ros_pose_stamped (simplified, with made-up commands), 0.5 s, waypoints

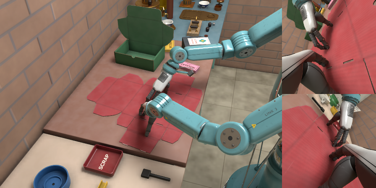R 604 -37 14, 20 -7 -98, 40 92 1, 96, tips 15 -13 123, 21 106 124, 3 106 125. L 612 132 14, 29 13 -95, -45 90 -2, 96, tips 14 13 123, 20 -106 124, 4 -106 125. Base. Camera 327 898 849, 28 -72 -64, -95 -32 -5
right_pose: {position: {x: 0.6036, y: -0.0367, z: 0.0140}, orientation: {x: 0.203, y: 0.973, z: -0.015, w: 0.107}}
right_gripper: {position: 0.0960}
right_thumb: {thumb_x: 0.0147, thumb_y: -0.0127, thumb_z: 0.1228}
right_index: {index_x: 0.0207, index_y: 0.1055, index_z: 0.1243}
right_middle: {middle_x: 0.0034, middle_y: 0.1056, middle_z: 0.1249}
left_pose: {position: {x: 0.6121, y: 0.1320, z: 0.0139}, orientation: {x: -0.227, y: 0.960, z: 0.029, w: 0.159}}
left_gripper: {position: 0.0960}
left_thumb: {thumb_x: 0.0142, thumb_y: 0.0128, thumb_z: 0.1228}
left_index: {index_x: 0.0199, index_y: -0.1058, index_z: 0.1240}
left_middle: {middle_x: 0.0041, middle_y: -0.1062, middle_z: 0.1253}
base: {forward: 0.0000, left: 0.0000, turn_left: 0.000}

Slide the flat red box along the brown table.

right_pose: {position: {x: 0.5744, y: -0.0361, z: 0.0083}, orientation: {x: 0.183, y: 0.977, z: -0.021, w: 0.104}}
right_thumb: {thumb_x: 0.0150, thumb_y: -0.0120, thumb_z: 0.1231}
right_index: {index_x: 0.0212, index_y: 0.1056, index_z: 0.1243}
right_middle: {middle_x: 0.0056, middle_y: 0.1075, middle_z: 0.1254}
left_pose: {position: {x: 0.5761, y: 0.1352, z: 0.0089}, orientation: {x: -0.250, y: 0.955, z: 0.039, w: 0.155}}
left_thumb: {thumb_x: 0.0162, thumb_y: 0.0117, thumb_z: 0.1228}
left_index: {index_x: 0.0229, index_y: -0.1058, index_z: 0.1240}
base: {forward: 0.0000, left: -0.0001, turn_left: 0.000}
